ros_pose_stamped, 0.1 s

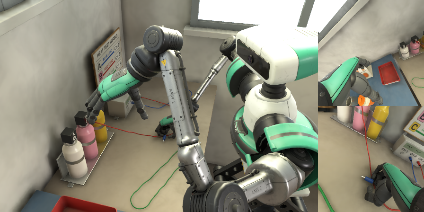R 361 -321 -2, 4 21 -98, 97 -23 -1, 10, tips 17 29 107, 18 65 107, 6 43 73, -10 40 65, -21 39 59. L 461 205 569, 0 0 -100, -100 0 0, 96, tips 15 12 123, 21 -106 124, 4 -106 125, -13 -107 122, -28 -104 102. Base. Camera 338 723 989, 4 -80 -60, -100 -5 0
right_pose: {position: {x: 0.3609, y: -0.3209, z: -0.0022}, orientation: {x: -0.781, y: -0.616, z: -0.080, w: 0.069}}
right_gripper: {position: 0.0104}
right_thumb: {thumb_x: 0.0172, thumb_y: 0.0286, thumb_z: 0.1065}
right_index: {index_x: 0.0178, index_y: 0.0650, index_z: 0.1067}
right_middle: {middle_x: 0.0063, middle_y: 0.0430, middle_z: 0.0734}
right_ring: {ring_x: -0.0096, ring_y: 0.0403, ring_z: 0.0653}
right_little: {little_x: -0.0212, little_y: 0.0388, little_z: 0.0588}
left_pose: {position: {x: 0.4606, y: 0.2047, z: 0.5687}, orientation: {x: 0.707, y: -0.707, z: -0.001, w: 0.001}}
left_gripper: {position: 0.0960}
left_thumb: {thumb_x: 0.0151, thumb_y: 0.0120, thumb_z: 0.1231}
left_index: {index_x: 0.0211, index_y: -0.1057, index_z: 0.1242}
left_middle: {middle_x: 0.0040, middle_y: -0.1062, middle_z: 0.1253}
left_ring: {ring_x: -0.0125, ring_y: -0.1069, ring_z: 0.1215}
left_little: {little_x: -0.0281, little_y: -0.1044, little_z: 0.1022}
base: {forward: 0.0000, left: 0.0000, turn_left: 0.000}

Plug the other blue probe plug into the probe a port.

right_pose: {position: {x: 0.3614, y: -0.3208, z: -0.0004}, orientation: {x: -0.781, y: -0.616, z: -0.080, w: 0.069}}
right_gripper: {position: 0.0153}
right_thumb: {thumb_x: 0.0169, thumb_y: 0.0261, thumb_z: 0.1064}
right_index: {index_x: 0.0167, index_y: 0.0691, index_z: 0.1081}
right_middle: {middle_x: 0.0063, middle_y: 0.0435, middle_z: 0.0741}
right_ring: {ring_x: -0.0097, ring_y: 0.0403, ring_z: 0.0660}
right_little: {little_x: -0.0210, little_y: 0.0389, little_z: 0.0590}
left_pose: {position: {x: 0.4608, y: 0.2046, z: 0.5685}, orientation: {x: 0.707, y: -0.707, z: -0.001, w: 0.001}}
base: {forward: 0.0002, left: -0.0001, turn_left: 0.000}
